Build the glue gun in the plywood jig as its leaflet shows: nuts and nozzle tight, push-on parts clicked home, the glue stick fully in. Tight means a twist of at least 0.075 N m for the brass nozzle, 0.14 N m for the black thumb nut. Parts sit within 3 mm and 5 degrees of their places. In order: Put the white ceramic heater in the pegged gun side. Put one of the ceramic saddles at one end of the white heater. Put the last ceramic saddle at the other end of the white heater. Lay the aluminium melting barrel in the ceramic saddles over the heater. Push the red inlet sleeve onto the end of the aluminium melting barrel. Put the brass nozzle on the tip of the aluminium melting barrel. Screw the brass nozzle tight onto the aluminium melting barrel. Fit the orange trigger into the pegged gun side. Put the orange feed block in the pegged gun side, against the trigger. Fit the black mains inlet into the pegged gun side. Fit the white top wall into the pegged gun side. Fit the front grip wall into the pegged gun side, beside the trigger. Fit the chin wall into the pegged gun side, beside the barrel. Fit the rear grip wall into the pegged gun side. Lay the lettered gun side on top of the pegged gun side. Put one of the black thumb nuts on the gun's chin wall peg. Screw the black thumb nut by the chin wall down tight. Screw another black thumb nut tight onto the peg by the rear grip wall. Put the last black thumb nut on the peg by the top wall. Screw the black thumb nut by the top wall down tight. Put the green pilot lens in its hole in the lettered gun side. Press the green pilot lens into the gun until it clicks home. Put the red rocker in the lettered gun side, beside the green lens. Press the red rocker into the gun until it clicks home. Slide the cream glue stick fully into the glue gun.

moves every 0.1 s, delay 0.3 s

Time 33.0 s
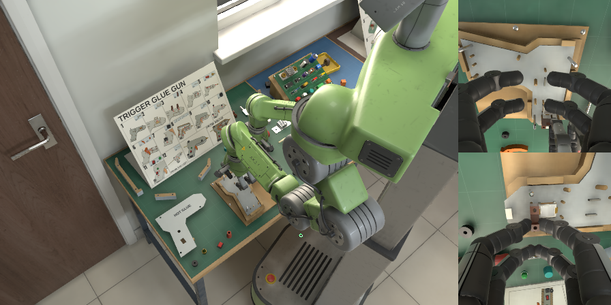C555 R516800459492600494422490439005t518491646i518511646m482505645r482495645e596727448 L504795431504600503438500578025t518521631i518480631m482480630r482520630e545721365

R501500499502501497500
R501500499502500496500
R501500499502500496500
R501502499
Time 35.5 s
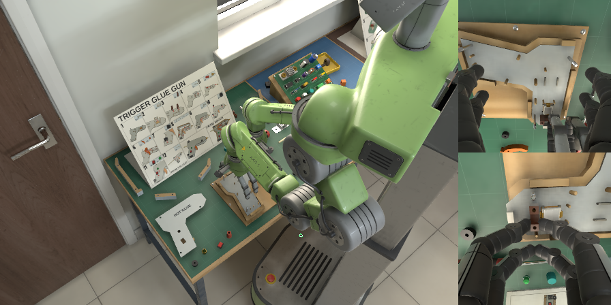C555 R517802459498600497421496439007t518489647i518511647m482507645r482493645e593728448 L504795431504600504438500578113t518564647i518436647m482435647r482565647e545721365

R501492499t500497500i500504500 Lt500495500i500512500m500512500r500488500
R502480500t500498500i500502500m500503501r500497501 Lt500493500i500513500m500512500r500488500
R504473506t500496500i500503500m500507501r500493501 Lt500492500i500512500m500512500r500488500
R509474515500501500500i500502500 Lt500491500i500512500m500512500r500488500
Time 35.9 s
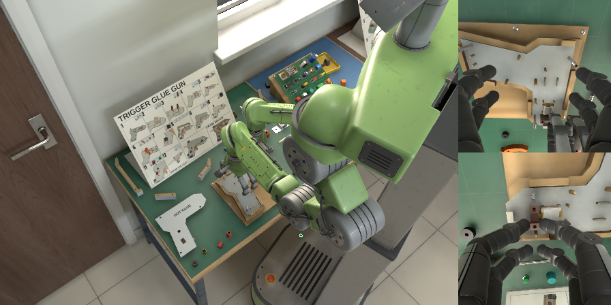C555 R517802458498600497421496439012t518487647i518515647m482511645r482489645e594727448 L504795431504600504438500578092t518556647i518449647m482448647r482552647e545721365

R514482524 Lt500491500i500512500m500512500r500488500
R517492530499502500500 Lt500491500i500512500m500512500r500488500
R517500532 Lt500491500i500512500m500512500r500488500
R516504533500502501500 Lt500488500i500511500m500512500r500488500
